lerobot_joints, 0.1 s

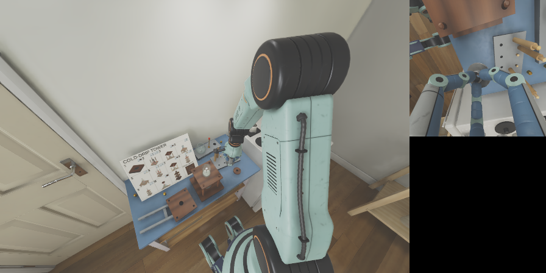R joints 26 18 126 10 27 13, 321 -174 180, 1 -1 -100, 68 -74 1, 11, tips 0 -13 144, 13 4 144, -13 5 144. Torso joints 197. Base. Camera 44 167 811, 58 -37 -73, -54 -84 0
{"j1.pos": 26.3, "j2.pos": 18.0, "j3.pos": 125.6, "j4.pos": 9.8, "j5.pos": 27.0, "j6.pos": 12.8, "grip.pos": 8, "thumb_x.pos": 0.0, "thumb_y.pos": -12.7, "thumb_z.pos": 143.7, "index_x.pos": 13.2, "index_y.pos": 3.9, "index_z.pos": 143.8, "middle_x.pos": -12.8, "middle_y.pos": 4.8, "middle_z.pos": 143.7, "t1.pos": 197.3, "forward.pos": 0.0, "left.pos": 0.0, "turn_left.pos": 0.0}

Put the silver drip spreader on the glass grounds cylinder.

{"j1.pos": 20.2, "j2.pos": 13.1, "j3.pos": 126.6, "j4.pos": 7.3, "j5.pos": 30.8, "j6.pos": 19.3, "grip.pos": 0, "thumb_x.pos": 0.0, "thumb_y.pos": -2.1, "thumb_z.pos": 137.8, "index_x.pos": -4.8, "index_y.pos": -2.3, "index_z.pos": 133.3, "middle_x.pos": 4.8, "middle_y.pos": -2.1, "middle_z.pos": 133.8, "t1.pos": 197.3, "forward.pos": -0.1, "left.pos": 0.2, "turn_left.pos": 0.0}
